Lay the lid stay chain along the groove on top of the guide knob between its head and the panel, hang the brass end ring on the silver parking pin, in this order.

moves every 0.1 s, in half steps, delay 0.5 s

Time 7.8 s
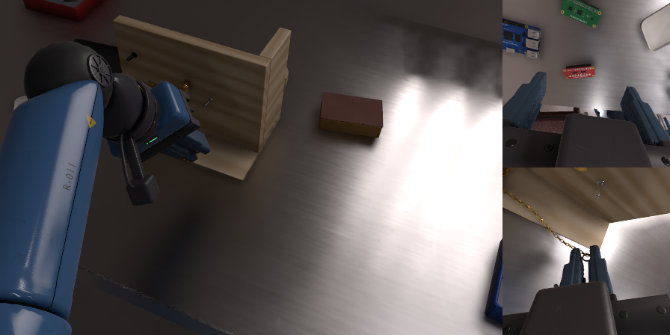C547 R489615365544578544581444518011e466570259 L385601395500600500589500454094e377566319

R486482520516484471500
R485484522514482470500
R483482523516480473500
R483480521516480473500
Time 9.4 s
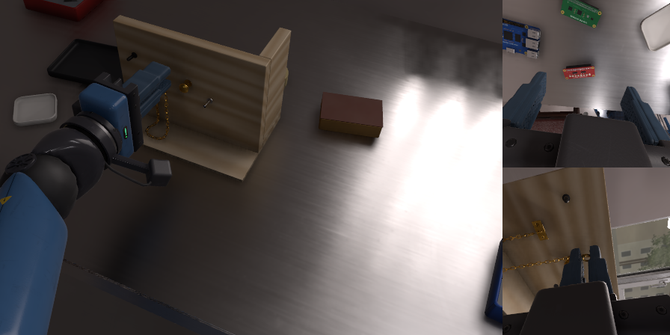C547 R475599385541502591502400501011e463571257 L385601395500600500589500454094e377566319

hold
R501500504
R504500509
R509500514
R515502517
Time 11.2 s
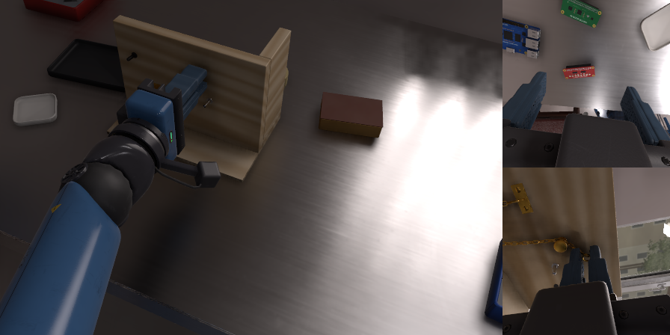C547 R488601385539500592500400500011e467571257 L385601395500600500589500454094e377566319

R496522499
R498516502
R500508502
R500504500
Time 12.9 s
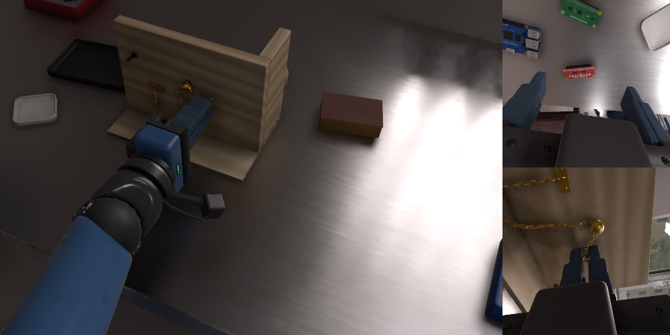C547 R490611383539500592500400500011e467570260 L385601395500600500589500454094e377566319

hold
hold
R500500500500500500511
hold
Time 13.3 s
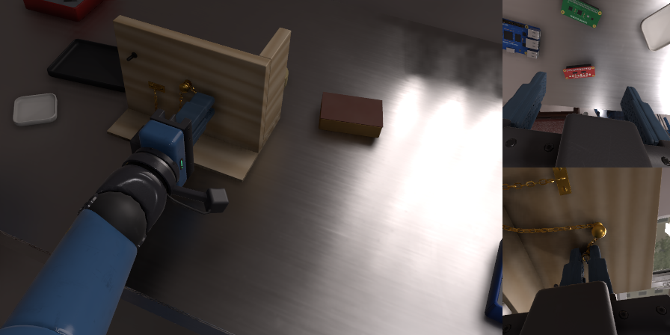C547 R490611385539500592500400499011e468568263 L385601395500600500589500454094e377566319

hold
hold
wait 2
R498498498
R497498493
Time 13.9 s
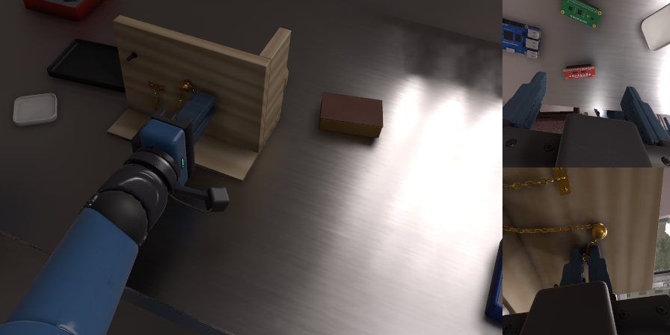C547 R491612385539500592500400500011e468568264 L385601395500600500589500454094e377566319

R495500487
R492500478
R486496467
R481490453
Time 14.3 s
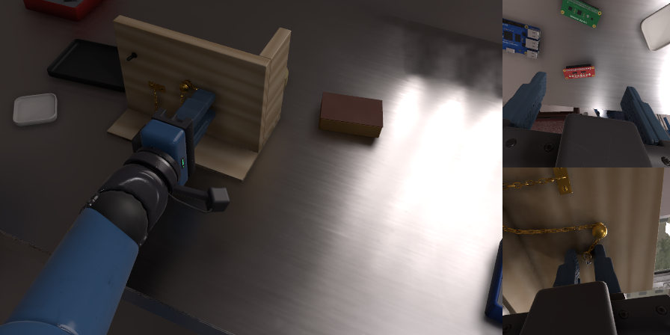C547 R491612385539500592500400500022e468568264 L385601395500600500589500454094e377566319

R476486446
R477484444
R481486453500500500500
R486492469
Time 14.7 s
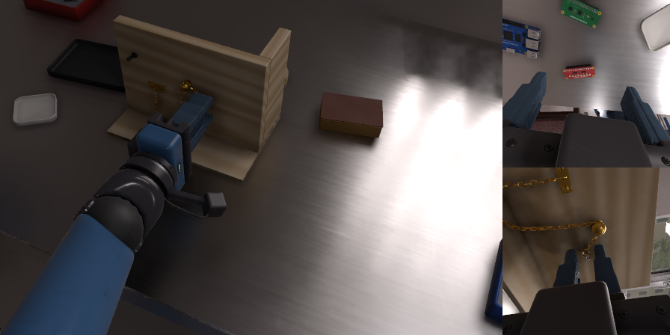C547 R490612382539500592500400500022e467570260 L385601395500600500589500454094e377566319

R493496482
R497498493
hold
hold
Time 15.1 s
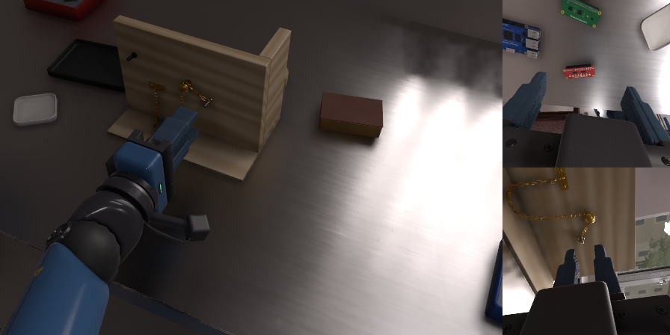C547 R485609371539500592500400500022e466574245 L385601395500600500589500454094e377566319

hold
hold
hold
hold
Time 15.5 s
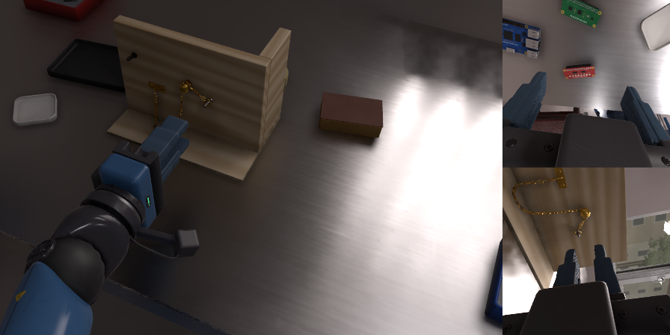C547 R483608366539500592500400500022e467575240 L385601395500600500589500454094e377566319

hold
hold
hold
hold
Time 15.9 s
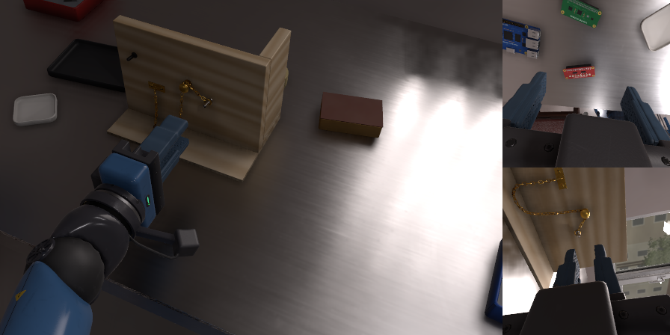C547 R483608367539500592500400500022e466575240 L385601395500600500589500454094e377566319

hold
hold
hold
hold
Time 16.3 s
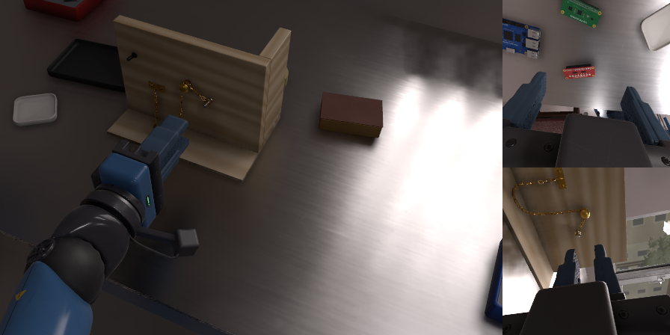C547 R483608367539500592500400500022e467575240 L385601395500600500589500454094e377566319

done
